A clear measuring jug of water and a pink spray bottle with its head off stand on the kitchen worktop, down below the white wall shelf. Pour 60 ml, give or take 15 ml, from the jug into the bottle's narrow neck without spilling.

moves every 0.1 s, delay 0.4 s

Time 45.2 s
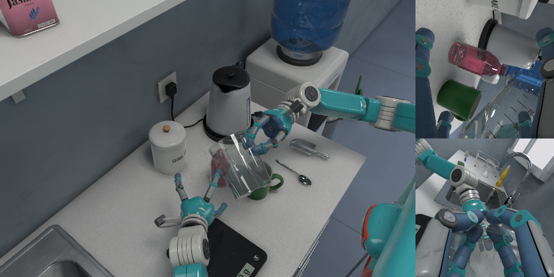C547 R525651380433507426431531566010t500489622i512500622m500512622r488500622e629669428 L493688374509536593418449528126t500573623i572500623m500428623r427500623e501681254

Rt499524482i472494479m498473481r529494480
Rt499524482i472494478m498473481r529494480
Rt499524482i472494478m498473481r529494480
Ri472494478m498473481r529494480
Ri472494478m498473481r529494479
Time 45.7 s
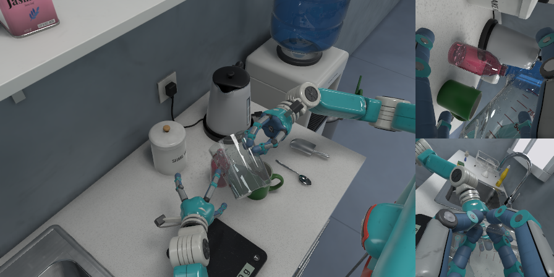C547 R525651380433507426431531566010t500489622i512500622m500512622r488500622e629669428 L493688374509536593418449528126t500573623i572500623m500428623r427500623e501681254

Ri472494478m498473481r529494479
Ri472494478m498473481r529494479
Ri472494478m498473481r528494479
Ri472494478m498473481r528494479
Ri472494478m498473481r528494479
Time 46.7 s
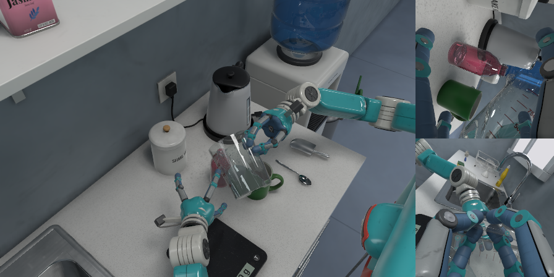C547 R525651380433507426431531566010t500489622i512500622m500512622r488500622e629669428 L493688374509536593418449528126t500573623i572500623m500428623r427500623e501681254

Ri472494479m498474482r528493480
Ri472494479m498474482r528493480
Ri472494479m498474482r528493480
Ri472494479m498474482r528493480
Rt499525481i472494478m498474482r528493480
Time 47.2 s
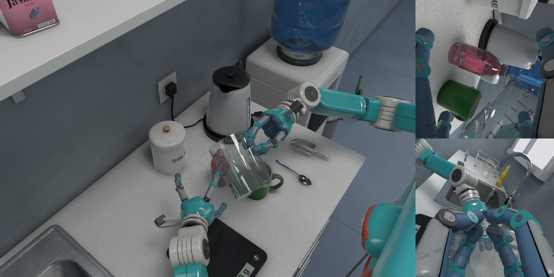C547 R525651380433507426431531566010t500489622i512500622m500512622r488500622e629669428 L493688374509536593418449528126t500573623i572500623m500428623r427500623e501681254

Rt499525481i472494478m498474482r528493480
Rt499525481i472494478m498474482r528493480
Rt499525481i472493478m498474482r528493480
Rt499525481i472493478m498474482r528493480 Lr493500497
Rt499525481i472493478m498474482r528493480
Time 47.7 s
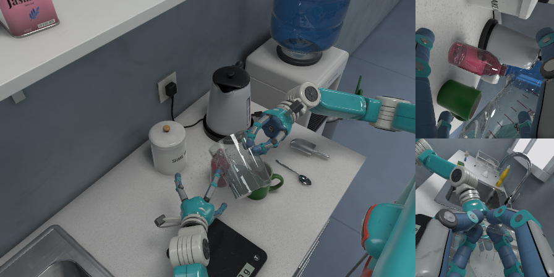C547 R525651380433507426431531566010t500489622i512500622m500512622r488500622e629669428 L493688374509536593418449528126t500573623i572500623m500428623r427500623e501681254

Rt499525481i472493478m498474482r528493480
Rt499525481i472493478m498474482r528493480
Rt499525481i472493478m498474482r528493480
Rt499525481i472493478m498474482r528493480
Rt499525481i472493478m498474482r528493480
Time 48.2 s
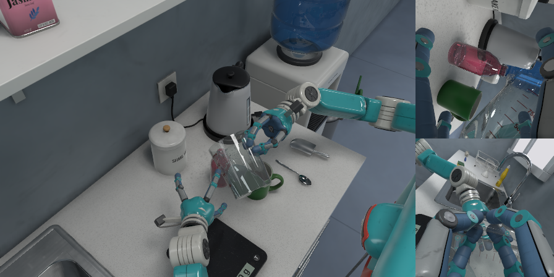C547 R525651380433507426431531566010t500489622i512500622m500512622r488500622e629669428 L493688374509536593418449528126t500573623i572500623m500428623r427500623e501681254

Rt499525481i472493478m498474482r528493480
Rt499525481i472493478m497474482r528493480
Rt499525481i472493478m497474482r528493480 Lr494500497
Rt499525481i472493478m497474482r528493480
Rt499525481i472493478m497474482r528493480
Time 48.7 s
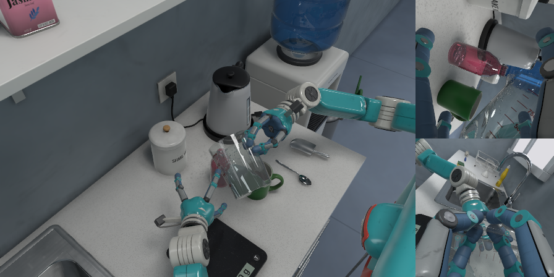C547 R525651380433507426431531566010t500489622i512500622m500512622r488500622e629669428 L493688374509536593418449528126t500573623i572500623m500428623r427500623e501681254

Rt499525481i472493478m497474482r528493480
Rt499525481i472493478m497475483r528493480
Rt499525481i472493478m497475483r528493480
Rt499525481i472493478m497475483r528493480
Rt499525481i472493478m497475483r528493480
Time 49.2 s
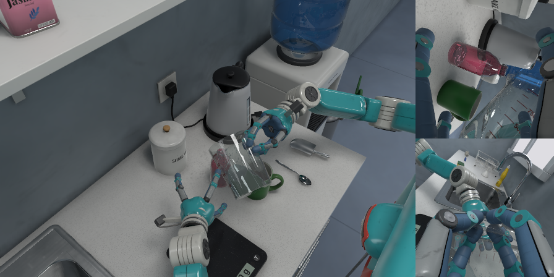C547 R525651380433507426431531566010t500489622i512500622m500512622r488500622e629669428 L493688374509536593418449528126t500573623i572500623m500428623r427500623e501681254

Rt499525481i472493478m497475483r528493480
Rt499525481i472493478m497475483r528493480
Rt499525481i472493478m497475483r528493480
Rt499525481i472493478m497475483r528493480
Rt499525481i472493478m497475483r528493480
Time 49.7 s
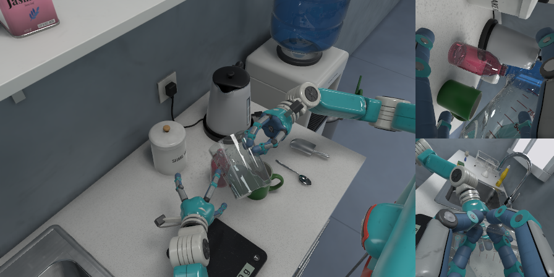C547 R525651380433507426431531566010t500489622i512500622m500512622r488500622e629669428 L493688374509536593419449528126t500573623i572500623m500428623r427500623e501681254

Rt499525481i472493478m497475483r528493480
Rt499525481i472493478m497475483r528492480
Rt499525481i472493478m497475483r528492480
Rt499525481i472493478m497475483r528492480
Rt499525481i472493478m497475483r528492480
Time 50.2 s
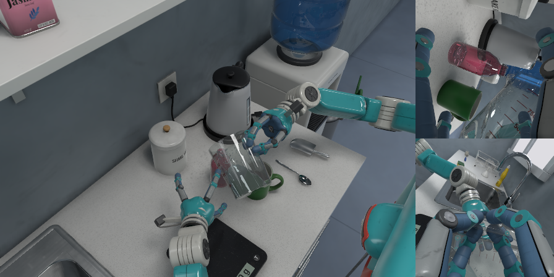C547 R525651380433507426431531566010t500489622i512500622m500512622r488500622e629669428 L493688374509536593419449528126t500573623i572500623m500428623r427500623e501681254

Rt499525481i472493478m497475483r528492480
Rt499525481i472493478m497475483r528492480
Rt499525481i472493478m497475483r528492480
Rt499525481i472493478m497475483r528492480
Rt499525481i472493478m497475483r528492480
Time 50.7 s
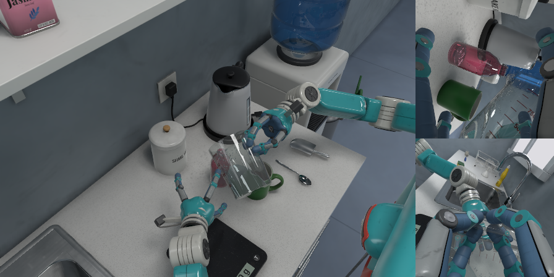C547 R525651380433507426431531566010t500489622i512500622m500512622r488500622e629669428 L493688374509536593419449528126t500573623i572500623m500428623r427500623e501681254

Rt499525481i472493478m497475483r528492480
Ri472492478m497475483r528492480
Ri472492478m497475483r528492480
Ri472492478m497475483r528492480
Ri472492478m497475483r528492480
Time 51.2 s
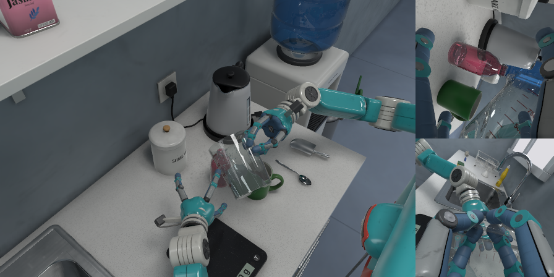C547 R525651380433507426431531566010t500489622i512500622m500512622r488500622e629669428 L493688374509536593419449528126t500573623i572500623m500428623r427500623e501681254

Ri472492478m497475483r528492480
Rt499525481i472492479m497476484r528492481
Rt499525481i472492479m497476484r528492481
Rt499525481i472492479m497476484r528492481
Rt499525481i472492479m497476484r528492480
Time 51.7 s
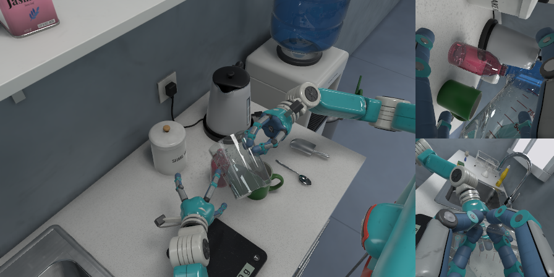C547 R525651380433507426431531566010t500489622i512500622m500512622r488500622e629669428 L493688374509536593419449528126t500573623i572500623m500428623r427500623e501681254

Rt499525481i472492479m497476484r528492480
Rt499525481i472492479m497476484r528492480
Rt499525481i472492479m497476484r528492480
Ri472492478m497476484r528492480
Rt499525480i472492478m497476484r528492480
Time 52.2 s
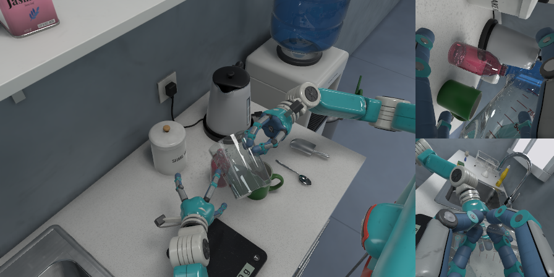C547 R525651380433507426431531566010t500489622i512500622m500512622r488500623e629669428 L493688374509536593419449528126t500573623i572500623m500428623r427500623e501681254

Rt499525480i472492478m497476484r528492480 Lr493500497
Ri473492478m497476484r528492480
Rt499525481i473492479m497476484r528492480
Rt499525481i473492479m497476484r528492480
Rt499525481i473492479m497476484r528492480
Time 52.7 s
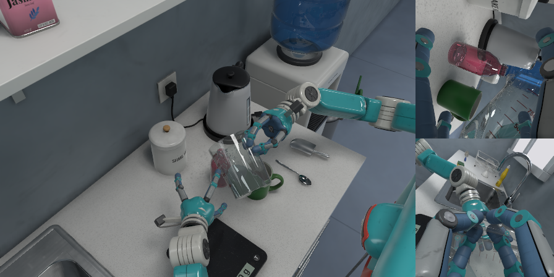C547 R525651380433507426431531566010t500489622i512500622m500512622r488500622e629669428 L493688374509536593419449528126t500573623i572500623m500428623r427500623e501681254

Rt499525481i473492479m497476484r528492480
Rt499525481i473492479m497476484r528492480
Rt499525481i473492479m497476484r528492480
Rt499525481i473492479m497476484r528492480
Rt499525481i473492479m497476484r528492480
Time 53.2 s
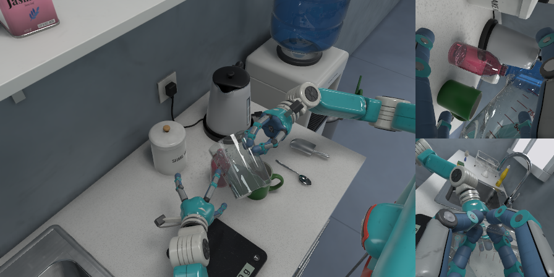C547 R525651380433507426431531566010t500489622i511500622m500512622r488500622e629669428 L493688374509536593419449528126t500573623i572500623m500428623r427500623e501681254

Rt499525481i473492479m497476484r528492480
Rt499525481i473492479m497476484r528492480
Rt499525481i473492479m497476484r528491480
Rt499525481i473492479m497476484r528491480
Rt499525481i473492479m497476485r528491480
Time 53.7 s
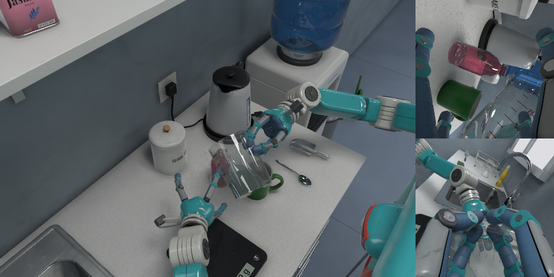C547 R525651380433507426431531566010t500489622i511500622m500512622r488500622e629669428 L493688374509536593419449528126t500573623i572500623m500428623r427500623e501681254

Rt499525481i473492479m497476485r528491480
Rt499525481i473492479m497476485r528491480
Rt499525481i473492479m497476484r528491480
Rt499525481i473492479m497476484r528491480
Rt499525481i473492479m497476484r528491480
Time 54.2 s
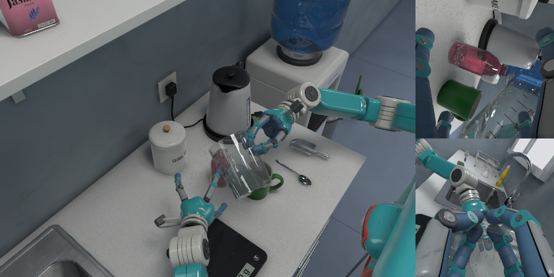C547 R525651380433507426431531566010t500489622i511500622m500512622r488500623e629669428 L493688374509536593419449528126t500573623i572500623m500428623r427500623e501681254

Rt499525481i473492479m497476484r528491480
Rt499525481i473491479m497476484r528491480
R500498498t499525481i473491479m497476484r528491480
R499498499499500500500t499525481i473491479m497476484r528491480
R499498499498500500500t499525481i473491479m497476484r528491480
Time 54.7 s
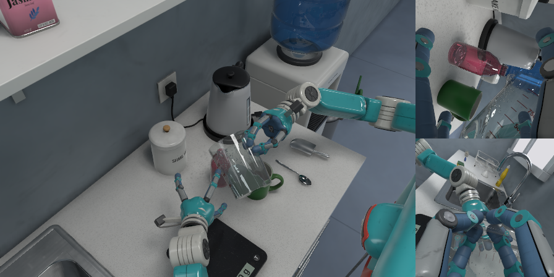C547 R525651380433507426431531566010t500489622i511500622m500512622r488500623e629669428 L493688374509536593419449528126t500573623i572500623m500428623r427500623e501681254

R499498500497499500500t499525481i473491479m497476484r528492480
R499498500497499500500t499525481i473491479m497476484r528492480 Lr494500497
R499498501496499499500t499525481i473491479m497476484r528492480
R499497501496500499500t499525481i473491480m497476485r528492480 L502497500
R498496501496500499500t499525481i473491480m497476485r528492480 L502496501
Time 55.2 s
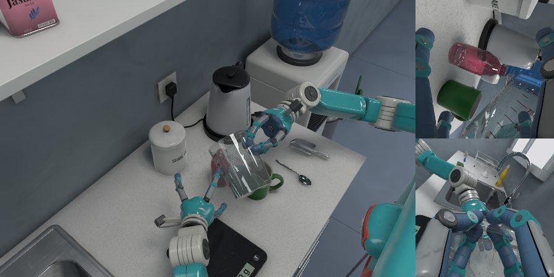C547 R524651380433506426432532565010t500489622i511500622m500512622r488500623e629669428 L493688374509536593419449528126t500573623i572500623m500428623r427500623e501681254

R498495502497499499500t499525481i473491480m497476485r528492480 L501495501
R498495502497499499500t499525481i473491479m497476484r528492480 L501495502
R498496501497500500500t499525481i473491479m497476484r528492480
R499496501497500500500t499525481i473491480m497476485r528492480 L502496501
R499496500t499525481i473491480m497476485r528492480 L502496501r493500497
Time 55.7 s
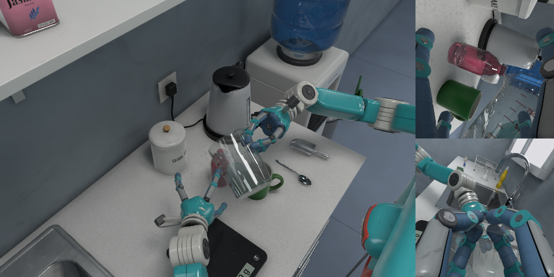C547 R524650382433504426432538563010t500489622i511500622m500512623r488500623e628670428 L493687374509536593419449528126t500573623i572500623m500428623r428500623e501681254

R499496500498499500500t499525481i473491480m497476485r528492480 L501496501
R499497500498499500500t499525481i473491480m497476485r528492480 L501496501
R499497499498500500500t499525481i473491480m497476485r528492480
Rt499525481i473491480m497476485r528492480
R500498498t499525481i473491480m497476485r528492480
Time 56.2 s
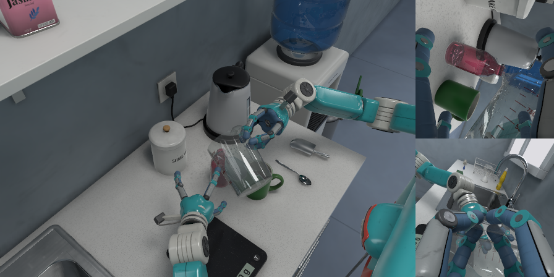C547 R523649384433502426433542561010t500489622i511500622m500512623r488500623e628669428 L493686375509536593419449528126t500573623i572500623m500428623r427500623e501680255

R500498499499499500500t499525481i473491480m497476485r528492480 L502497500
Rt499525481i473491480m497476485r528492480 Lr494500498
Rt499525481i473491480m497476485r528492480
R499498498t499525481i473491480m497476485r528492480
R499498499499500500500t499525481i473491480m497476485r528492480 L502497501
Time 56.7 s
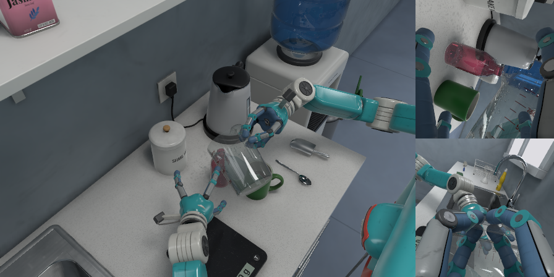C547 R523648384433501426433544560010t500489622i511500622m500512623r488500623e627669428 L493686375509536593419449528126t500573623i572500623m500428623r427500623e500680255

Rt499525481i473491480m497476485r528492480
R501499497500500501500t499525481i473491480m496476485r528492480
R501499496501500502500t499525481i473491480m496476485r528492480 L502498499r493500496
R502501494502500502500t499525481i473491480m496476485r528492480 L502499499
R502502493503500502500t499525481i474491480m496476485r528492480 L502501498
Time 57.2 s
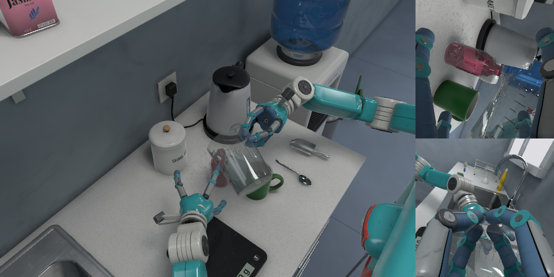C547 R522648385433501425434545560010t500489622i511500622m500512623r488500623e627669428 L493686375509536593419449528126t500573623i572500623m500428623r428500624e500680255

R503503492504499503500t499525481i474491480m496476485r528492480 L503502498
R504504491505499504500t499525481i474491480m496476485r528492480 L503502498
R504503491506500504500t499525481i474491480m496476485r528492480 L503501498
R503502492506500504500t499525481i474490480m496476485r528492480
R503501492506500504500t499525481i474490480m496476485r528492480 L502499500r494500497
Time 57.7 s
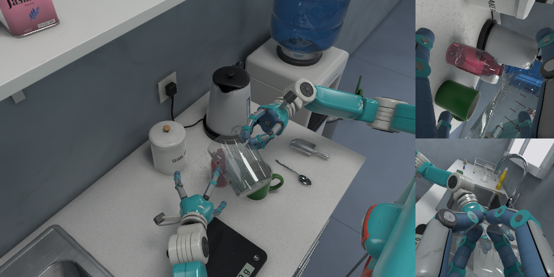C547 R523649383433503426433540562010t500489622i511500622m500512623r488500623e628670428 L493687374509536593419449528126t500573623i572500623m500428623r427500623e501680255

R503502492507500504500t499525481i474490480m496476485r528492480
R503502492508500504500t499525481i474490480m496476485r528492480 L502498500
R503501491508500505500t499525481i474490480m496476485r528492480
R504501491508499505500t499525481i474490480m496476485r528492480
R504502492508499505500t499525481i474490480m496476485r528492480
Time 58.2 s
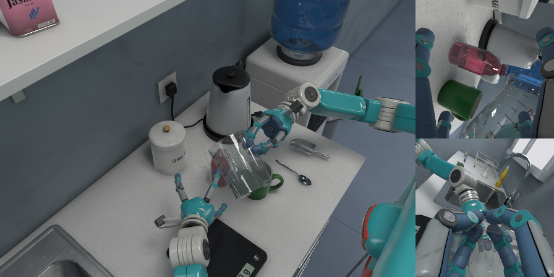C547 R525651380433507427431530566010t500489622i511500622m500512623r488500623e629670428 L493688374509536593419449528126t500573623i572500623m500428623r427500623e501681254

R503502492508500505500t499525481i474490480m496476485r528492480
R503502492507500504500t499525481i474490480m496476484r528492479
R502501493506500504500t499525481i474490480m496476484r528492479
R502501494506499504500t499525481i474490480m496476484r528492479
R502501495505499503500t499525481i474490480m496476484r528492480
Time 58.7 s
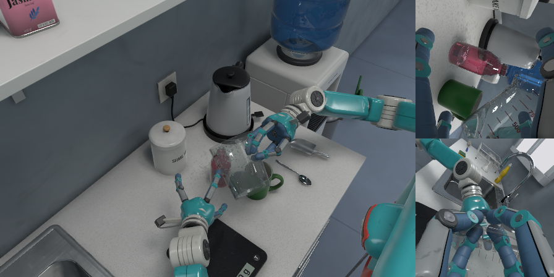C547 R526653376432513428430514570010t500489622i511500622m500512623r488500623e630668429 L493688374509536593419449528126t500573623i572500623m500428623r427500623e501681254

R501500495503499502500t499525481i474490480m496476484r528492480
R501499496502500502500t499525481i474490480m496476484r528492479
Rt499525481i474490480m496476484r528492479
R500499498t499525481i474490481m496476485r528492480
R500499499500499500500t499525481i474490481m496476485r528492480
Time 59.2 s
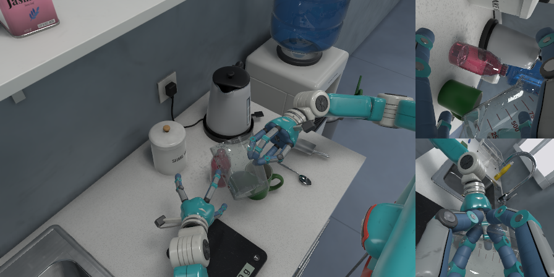C547 R528655374431517430429503571010t500489622i511500622m500512623r488500623e631667430 L493688374509536593419449528126t500573623i572500623m500428623r427500623e501681254

Rt499525481i474490481m496476485r528492480 Lr494500498
Rt499525481i474490480m496476484r528492479
R500498498t499525481i474490480m496476484r528492479
Rt499525481i474490481m496476485r528492480
Rt499525481i474490481m496476485r528492480
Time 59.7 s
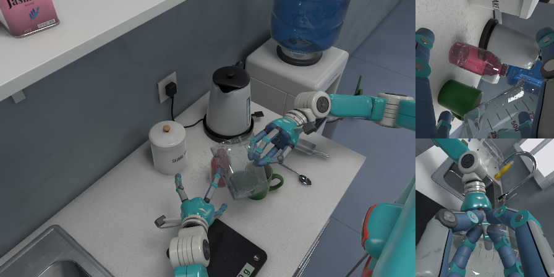C547 R528655374430517430430502571010t500489622i511500622m500512623r488500623e631667430 L493688374509536593419449528126t500573623i572500623m500428623r427500623e501681254

Rt499525481i474490481m496476485r528492480
Rt499525481i474490480m496476484r528492479
Rt499525481i474490480m496476484r528492479
Rt499525481i474490481m496476485r529492480 Lr495500497
Rt499525481i474490481m496476485r529492480
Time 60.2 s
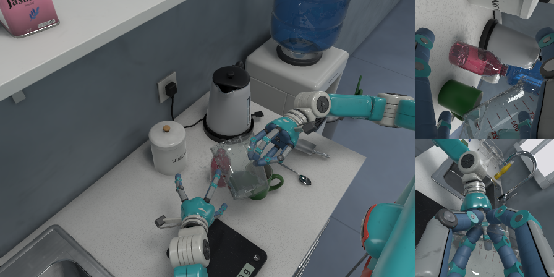C547 R528655374430517430430502571010t500489622i511500622m500512623r488500623e631667430 L493688374509536593419449528126t500573623i572500623m500428623r427500624e501681254

Rt499525481i474490481m496476485r529492480
Rt499525481i474490480m496476484r529492479
Rt499525481i474490481m496476484r529492479 Lr494500497
Rt499525481i474490481m496476484r529492479
Rt499525481i474490481m496476484r529492479
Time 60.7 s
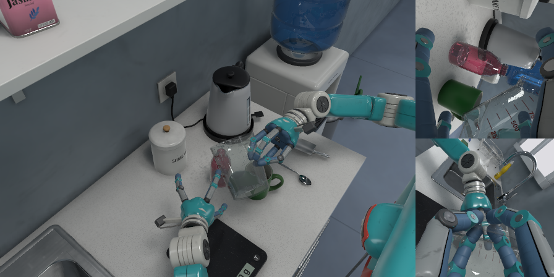C547 R528655374430517430430502571010t500489622i511500622m500512623r488500623e631667430 L493688374509536593419449528126t500573623i572500623m500428623r427500623e501681254

Rt499525481i474490481m496476484r529492479
Rt499525481i474490481m496476484r529492479
Rt499525481i474490481m496476484r529492479
Rt499525481i474490481m496476484r529492479
Rt499525481i474490481m496476484r529492479
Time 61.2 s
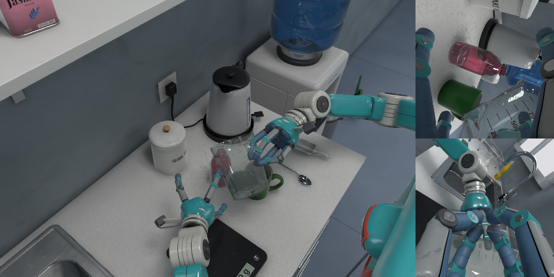C547 R528655374430517430430502571010t500489622i511500622m500512623r488500623e631667430 L493688374509536593419449528126t500573623i572500623m500428623r427500623e501681254

Rt499525481i474490481m496476484r529492479
Rt499525481i474490481m496476484r529492479 Lr494500498
Rt499525481i475490481m496476484r529492479
Rt499525481i475490481m496476484r529492479
Rt499525481i475490481m496476484r529492479 Lr495500498
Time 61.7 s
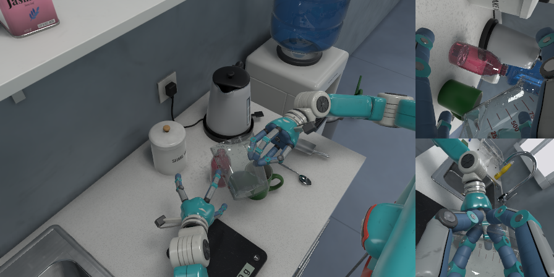C547 R528655374430517430430502571010t500489622i511500622m500512623r488500623e631667430 L493688374509536593419449528126t500573623i572500623m500428623r427500623e501681254

Rt499525481i475490481m496476484r529492479
Rt499525481i475490481m496476484r529492479
Rt499525481i475490481m496476484r529492479
Rt499525481i475490481m496476484r529492479
Rt499525481i475490481m496476484r529492479
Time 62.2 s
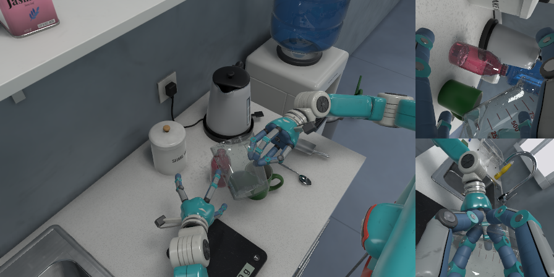C547 R528655374430517430430502571010t500489622i511500622m500512623r488500623e631667430 L493688374509536593419449528126t500573623i572500623m500428623r427500623e501681254

Rt499525481i475490481m496476484r529492479
Rt499525481i475490481m496476484r529492479
Rt499525481i475490481m496476484r529492479
Rt499525481i475490481m496476484r529492479
Rt499525481i475490481m496476484r529492479
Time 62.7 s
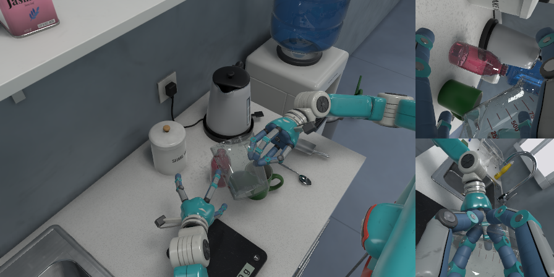C547 R528655374430517430430502571010t500489622i511500622m500512623r488500623e631667430 L493688374509536593419449528126t500573623i572500623m500428623r427500623e501681254

Rt499525481i475490481m496476484r529492479 Lr495500497
Rt499525481i475490481m496476484r529492479
Rt499525481i475490481m496476484r529492479
Rt499525481i475490481m496476484r529492479
Rt499525481i475490481m496476484r529492479
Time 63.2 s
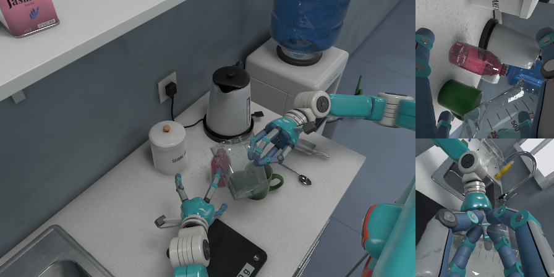C547 R528655374430517430430502571010t500489622i511500622m500512623r488500623e631667430 L493688374509536593419449528126t500573623i572500623m500428623r427500623e501681254

Rt499525481i475490481m496476484r529492479
Rt499525481i475490481m496476484r529492479 Lr494500498
Rt499525481i475490481m495476484r529491479
Rt499525481i475490481m495476484r529491479
Rt499525481i475490481m495476484r529491479
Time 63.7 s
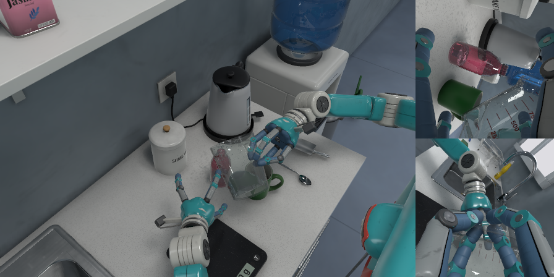C547 R528655374430517430430502571010t500489622i511500622m500512623r488500623e631667430 L493688374509536593419449528126t500573623i572500623m500428623r427500623e501681254

Rt499525481i475490482m495476484r529491479
Rt499525481i475490482m495476484r529491479
Rt499525481i475490482m495476484r529491479
Rt499525481i475490482m495476484r529491479
Rt499525481i475490482m495476484r529491479
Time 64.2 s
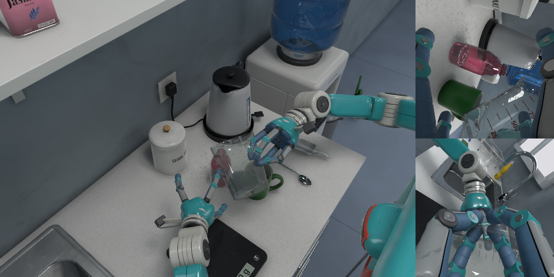C547 R528655374430517430430502571010t500489622i511500622m500512623r488500623e631667430 L493688374509536593419449528126t500573623i572500623m500428623r427500623e501681254

Rt499525481i475490482m495476484r529491479
Rt499525481i475490482m495476484r529491479
Rt499525481i475490482m495476484r529491479
Rt499525481i475490482m495476484r529491479 Lr495500498
Rt499525481i475490482m495476484r529491479
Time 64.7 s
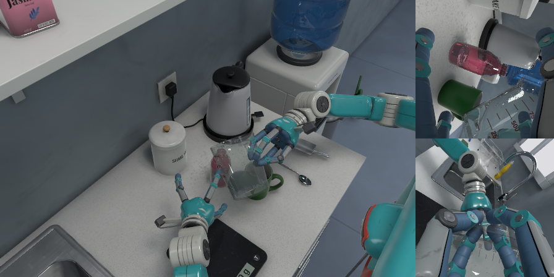C547 R528655374430517430430502571010t500489622i511500622m500512623r488500623e631667430 L493688374509536593419449528126t500573623i572500623m500428623r427500623e501681254

Rt499525481i475490482m495476484r529491479
Rt499525481i475490482m495476484r529491479
Rt499525481i475490482m495476484r529491479
Rt499525481i475490482m495476484r529491479 Lr495500497
Rt499525481i475490482m495476484r529491479
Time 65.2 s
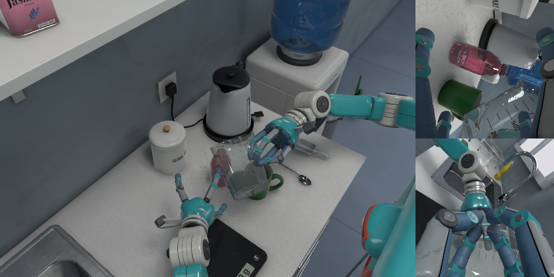C547 R528655374430517430430502571010t500489622i511500622m500512623r488500623e631667430 L493688374509536593419449528126t500573623i572500623m500428623r427500623e501681254

Rt499525481i475490482m495476484r529491479
Rt499525481i475490482m495476484r529491479
Rt499525481i475490482m495476484r529491478
Rt499525481i475490482m495476484r529491478
Rt499525481i475490482m495476484r529491478
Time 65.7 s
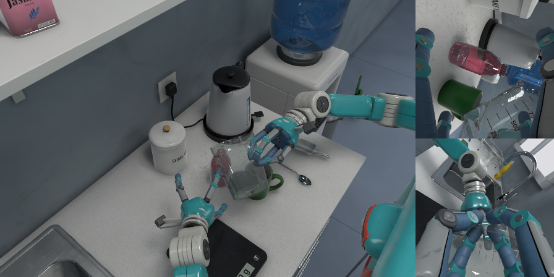C547 R528655374430517430430502571010t500489622i511500622m500512623r488500623e631667430 L493688374509536593419449528126t500573623i572500623m500428623r428500623e501681254

Rt499525481i475490482m495476484r529491479 Lr494500498
Rt499525481i475490482m495476484r529491479
Rt499525481i475490482m495476484r529491478
Rt499525481i475490482m495476484r529491478
Rt499525481i475490482m495476484r529491478
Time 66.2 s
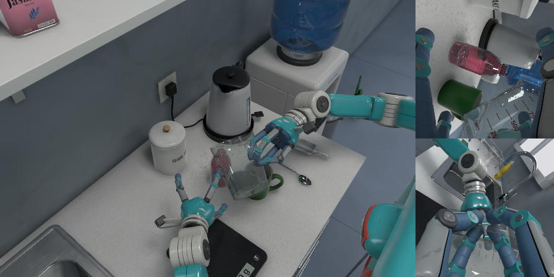C547 R528655374430517430430502571010t500489622i511500622m500512623r488500623e631667430 L493688374509536593419449528126t500573623i572500623m500428623r427500623e501681254

Rt499525481i475490482m495476484r529491478
Rt499525481i475490482m495476484r529491478
Rt499525481i475490482m495476484r529491478
Rt499525481i475490482m495476484r529491478
Rt499525481i475490482m495476484r529491478
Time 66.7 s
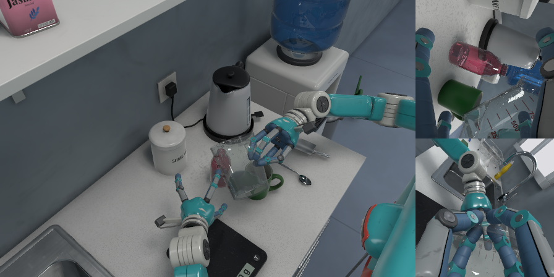C547 R528655374430517430430502571010t500489622i511500622m500512622r488500623e631667430 L493688374509536593419449528126t500573623i572500623m500428623r427500623e501681254

Rt499525481i475490482m495476484r529491478
Rt499525481i476490482m495476484r529491478
Rt499525481i476490482m495476484r529491478
Rt499525481i476490482m495476484r529491478
Rt499525481i475490482m495476484r529491478
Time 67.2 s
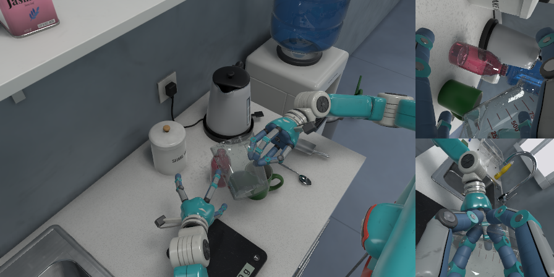C547 R528655374430517430430502571010t500489622i511500622m500512622r488500623e631667430 L493688374509536593419449528126t500573623i572500623m500428623r427500623e501681254

Rt499525481i476490482m495476484r529491478 Lr495500497
Rt499525481i476490482m495476484r529491478
Rt499525481i476490482m495476484r529491478
Rt499525481i476490482m495476484r529491478
Rt499525481i476490482m495476484r529491478 Lr495500498
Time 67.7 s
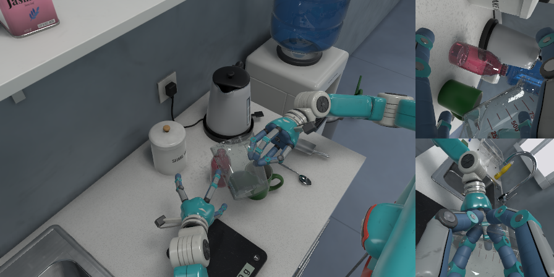C547 R528655374430517430430502571010t500489622i512500622m500512622r488500623e631667430 L493688374509536593419449528126t500573623i572500623m500428623r427500623e501681254

Rt499525481i476490482m495476484r529491478
Rt499525481i476490482m495476484r529491478
Rt499525481i476490482m495476484r529491478
Rt499525481i476490482m495476484r529491478
Rt499525481i476490482m495476484r529491478
